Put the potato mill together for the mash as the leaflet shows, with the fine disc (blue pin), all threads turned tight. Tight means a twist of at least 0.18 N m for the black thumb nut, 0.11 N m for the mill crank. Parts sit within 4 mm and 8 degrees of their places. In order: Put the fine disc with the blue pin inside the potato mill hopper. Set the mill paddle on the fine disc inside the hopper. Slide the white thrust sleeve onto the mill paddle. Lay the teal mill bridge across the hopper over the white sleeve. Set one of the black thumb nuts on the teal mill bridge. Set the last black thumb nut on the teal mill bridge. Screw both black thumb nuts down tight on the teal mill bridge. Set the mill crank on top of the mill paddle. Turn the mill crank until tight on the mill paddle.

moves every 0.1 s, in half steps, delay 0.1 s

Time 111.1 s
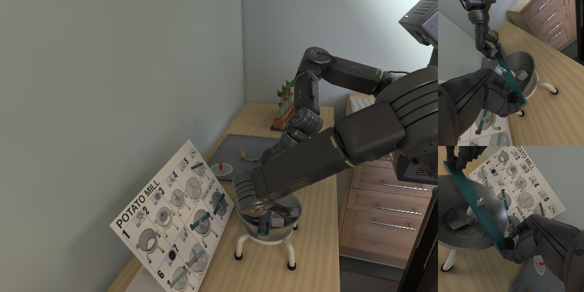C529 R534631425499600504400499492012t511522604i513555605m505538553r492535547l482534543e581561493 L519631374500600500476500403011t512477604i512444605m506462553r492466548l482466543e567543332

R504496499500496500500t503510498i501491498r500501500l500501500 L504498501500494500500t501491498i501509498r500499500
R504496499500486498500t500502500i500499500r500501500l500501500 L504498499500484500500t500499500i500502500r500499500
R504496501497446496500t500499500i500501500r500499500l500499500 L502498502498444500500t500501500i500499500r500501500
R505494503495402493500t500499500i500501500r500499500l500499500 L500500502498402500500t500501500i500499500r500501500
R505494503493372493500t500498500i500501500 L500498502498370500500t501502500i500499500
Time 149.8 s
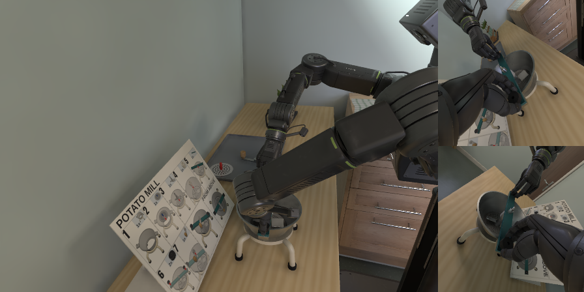C529 R533631425500600500448500415023t513521605i520558606m505556606r491534556l482533550e584568506 L519631374501600500477500403023t513477605i521444606m505441605r492466555l482467550e567543331

Rt501521493i499489497m500491496r500500497l500500498 Lt503474490i497516495m499512496
Rt501519494 Lr500500498l501500498
Rl501500498 L502498502t501483494i498513496m500507497r500500498l501499498
Rt502520494i498489497r500500498l501500498 Lt502480493i498514496m500508497r500500498
Rt502522492i498488496m499490496r500500498 Lt502478491i497516495m500509496r500500498l500500498
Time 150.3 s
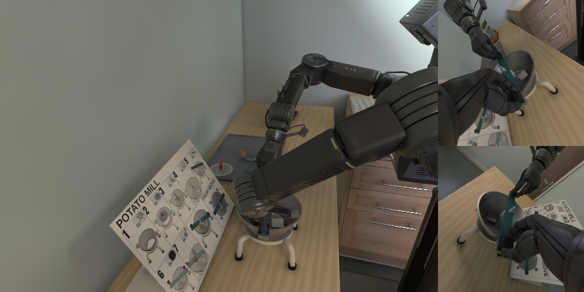C529 R533631425500600500448500415020t513523604i520556605m506555605r492534552l483533547e584568506 L519631374501600500477500403019t513476604i521445606m505443605r492466551l483466546e567543331

Rt502525490i498487496m499489495r500500498l500500498 Lt501482494i497513496m500507498r500500498l500500498
Ri499486496m499488495r500500498l500500498 Lt502480493i497514496r500500498
Rr500500498 Lt502477492i498515495m500509497r500500498l500500498
Rr500501498l500501498 Lt503475490i498516494m500511496r500499498l500499498
hold
Lt502479493i497514496m500508497r500499499
R502498500500508500500t502517494i497490497m501492497r500501498l500501499 Lt501482494i497512497m500506498r500499499l500499499
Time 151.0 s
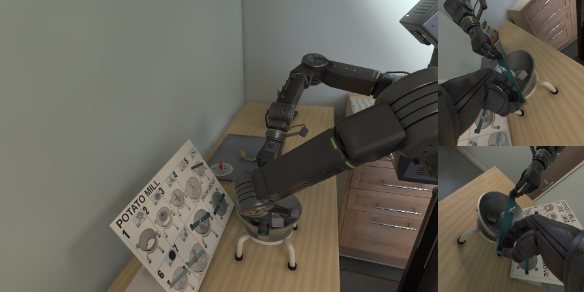C529 R533631425500600500448500415019t512524604i521556605m504555605r492534549l482534544e584568506 L519631374501600500477500403019t513476604i521445606m505443605r492465548l482466543e567543331

R502498500500524500500e502470488
R502498500500538500500 Li497512496
R502498502500546500500t502519494r500501499 Lt502480493i497513495m500507497
R502498502500550500500 Lt502478492i497514495m500508497
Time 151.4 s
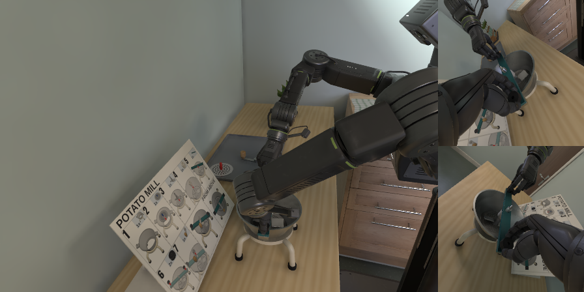C529 R533631425500600500435500424020t511523604i520555605m506555605r492535547l482535543e585563504 L519631374501600500477500403019t513476604i520445606m505443605r492464547l482465542e567543331

R502498502500550500500e501458471 Lt502481493i498513496m500507497
R502498502500550500500t506519494 Lt502482494
R500498502500550500500
R502498502500552500500t508522493i498490497m499490496
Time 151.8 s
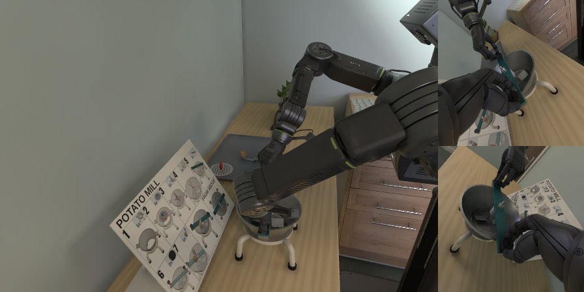C529 R533631425500600500418501443019t509524604i520555605m506555605r492536547l482535543e585558500 L519631374501600500477500403019t513476604i521445606m505443605r492464547l482465542e566543332

R502498502500552502500t509524491i498488496m499489495
R502498502500552502500t509525490m499488495
R502498502500552502500i498487496e493490469
R502498500500552500500t510525490
